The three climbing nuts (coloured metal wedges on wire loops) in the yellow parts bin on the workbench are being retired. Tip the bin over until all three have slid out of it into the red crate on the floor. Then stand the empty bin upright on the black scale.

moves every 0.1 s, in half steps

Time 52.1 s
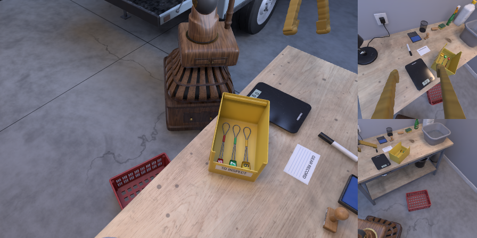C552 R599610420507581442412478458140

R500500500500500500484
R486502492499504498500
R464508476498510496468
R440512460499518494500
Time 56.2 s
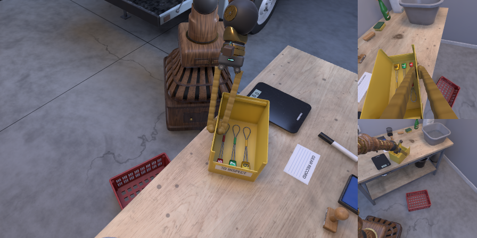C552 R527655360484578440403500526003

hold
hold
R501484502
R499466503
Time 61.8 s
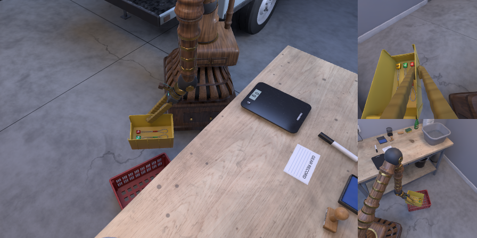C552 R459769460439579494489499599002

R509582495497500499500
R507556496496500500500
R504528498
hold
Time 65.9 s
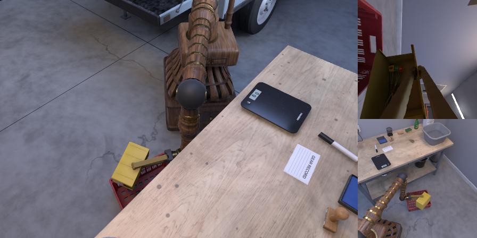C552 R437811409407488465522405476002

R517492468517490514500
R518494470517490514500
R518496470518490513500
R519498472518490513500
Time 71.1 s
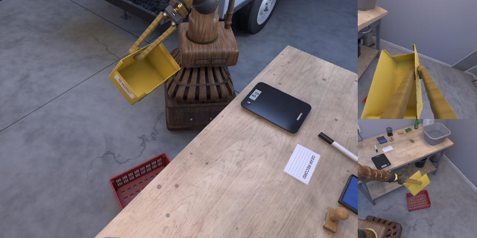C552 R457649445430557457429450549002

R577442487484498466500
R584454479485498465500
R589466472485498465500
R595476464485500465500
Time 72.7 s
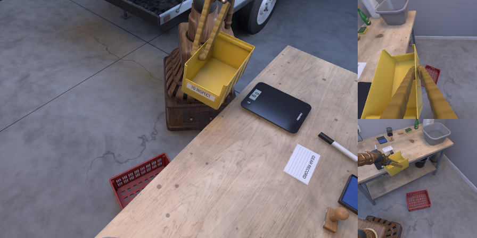C552 R516634422470578446412499548002

R526500493499500498500
R555500484498500496500
R579500478497498495500
R595502473
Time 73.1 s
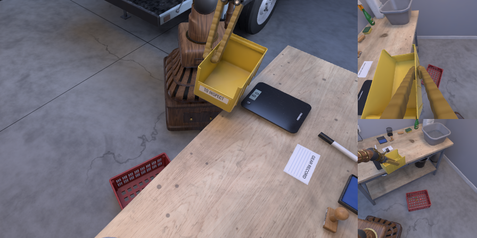C552 R528634419471578445412501548002

R603502471497496495500
R605502470496496493500
R603502471498496492500
R600504471498496492500
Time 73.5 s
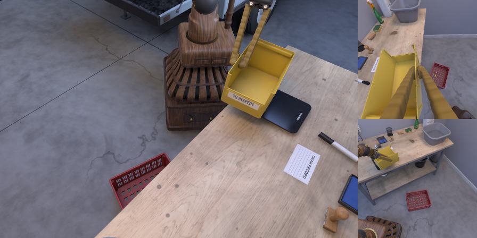C552 R551635412473578443412503547002

R598506472
R597512472497494495500
R582522476497494495500
R564534483
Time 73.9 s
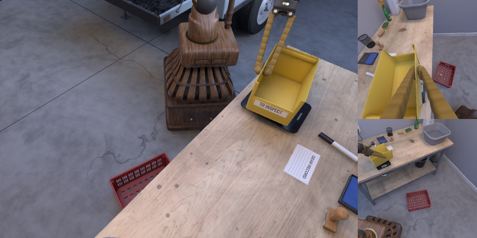C552 R570639407476577442411505545002

R542540489499498494500
R526540493
R514536497
R508532498
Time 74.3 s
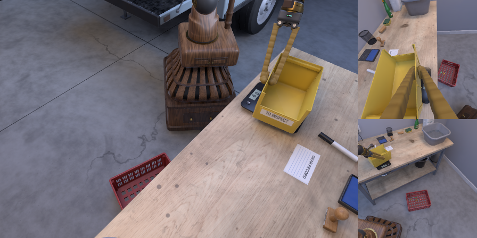C552 R575648405477578441411507544002

R503524501
R501516502
hold
hold
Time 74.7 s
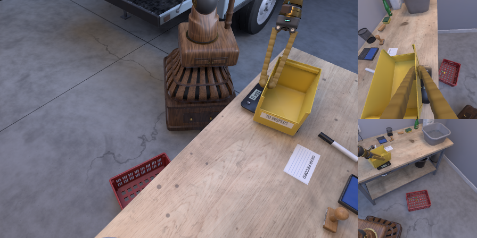C552 R576651405478578441411508544002

R500498500
hold
R500500500500500500522
hold
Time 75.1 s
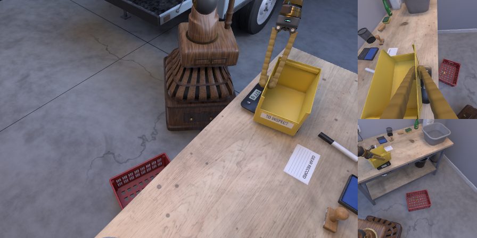C552 R576651405478578441411508544002

hold
hold
hold
hold
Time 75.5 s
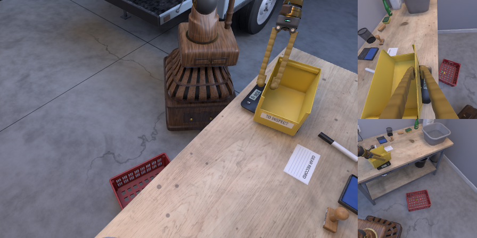C552 R576651405478578441411508544024

hold
hold
R501496502500500500518
R507480512
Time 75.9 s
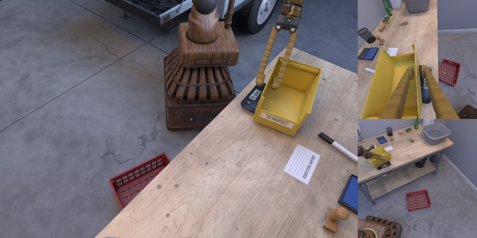C552 R576650406478578441411508544028

R514462526500500500534
R523438542
R530422554500500500540
R533414560500500500540
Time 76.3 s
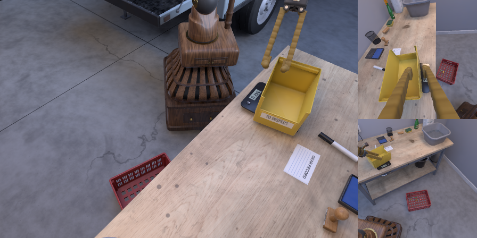C552 R581636416478577441410508544043

R533416560500500500540
R528428551502500499533
R521446539
R511472521
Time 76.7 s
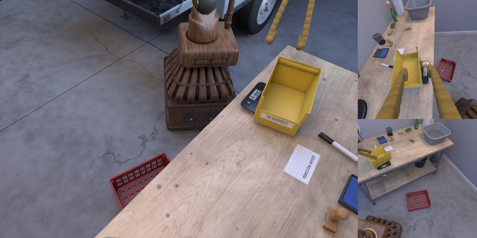C552 R587622426478577441410508544078

R503490505
hold
hold
hold
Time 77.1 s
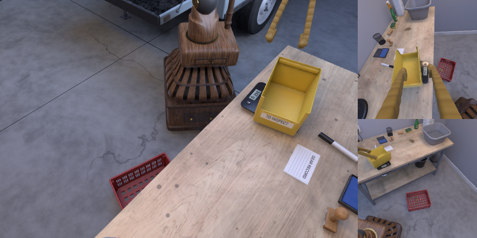C552 R587622426478578441411508544080

hold
hold
hold
hold
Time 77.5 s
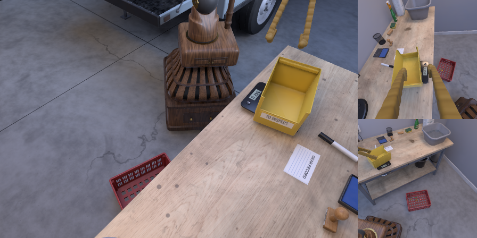C552 R587622426478578441411508544080

hold
hold
hold
hold
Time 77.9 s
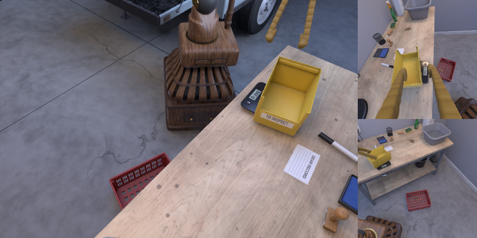C552 R587622426478578441411508544080

done
